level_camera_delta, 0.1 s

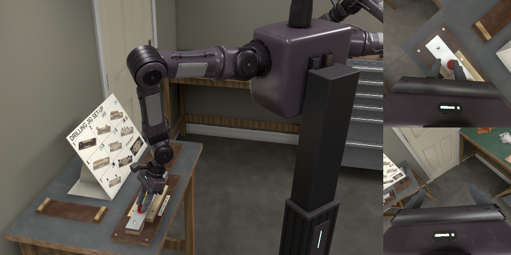R 527 452 1734, -58 66 48, 68 7 73, 110. L -180 882 1075, -36 91 -22, -52 0 85, 31. Base. Camera 968, 0 47 88, 100 1 0

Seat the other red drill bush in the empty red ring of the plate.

R500500500 L500508498 B500500500
